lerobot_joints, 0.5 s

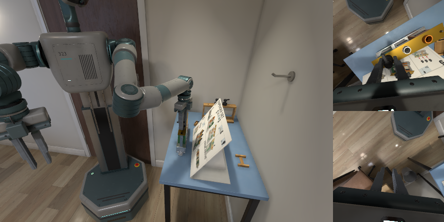R joints 90 24 -89 102 -89 91 -123, 582 -58 1066, 0 0 -100, -36 93 1, 26. L joints 76 -6 105 133 -69 -88 -84, 303 507 918, 0 0 -100, -70 71 0, 34. Torso joints 800. Base. Camera 1012 246 1431, -85 20 -48, 23 97 -1
{"right_j1.pos": 90.4, "right_j2.pos": 23.8, "right_j3.pos": -88.6, "right_j4.pos": 101.7, "right_j5.pos": -89.4, "right_j6.pos": 91.2, "right_j7.pos": -122.9, "right_grip.pos": 21, "left_j1.pos": 75.8, "left_j2.pos": -6.2, "left_j3.pos": 104.6, "left_j4.pos": 132.6, "left_j5.pos": -68.6, "left_j6.pos": -88.2, "left_j7.pos": -83.9, "left_grip.pos": 26, "t1.pos": 799.9, "forward.pos": 0.0, "left.pos": 0.0, "turn_left.pos": 0.0}

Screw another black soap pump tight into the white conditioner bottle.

{"right_j1.pos": 90.4, "right_j2.pos": 23.8, "right_j3.pos": -88.6, "right_j4.pos": 101.7, "right_j5.pos": -89.4, "right_j6.pos": 91.2, "right_j7.pos": -122.9, "right_grip.pos": 21, "left_j1.pos": 77.0, "left_j2.pos": -6.0, "left_j3.pos": 103.1, "left_j4.pos": 133.5, "left_j5.pos": -70.7, "left_j6.pos": -88.8, "left_j7.pos": -85.0, "left_grip.pos": 37, "t1.pos": 799.9, "forward.pos": 0.0, "left.pos": 0.0, "turn_left.pos": 0.0}
